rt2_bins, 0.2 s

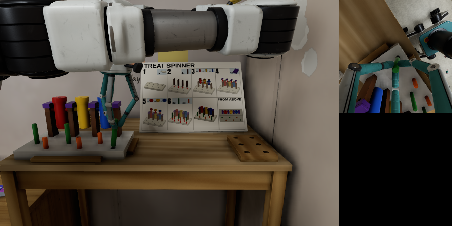R 308 -229 101, 4 7 -100, -50 87 4, 9, tips 0 -9 198, 10 5 199, -11 6 199. Camera -298 -439 287, 97 9 -24, 9 -100 -1

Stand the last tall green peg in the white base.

0 128 127 126 128 128 128 255 128 128 128 128 128 128 128 128 128
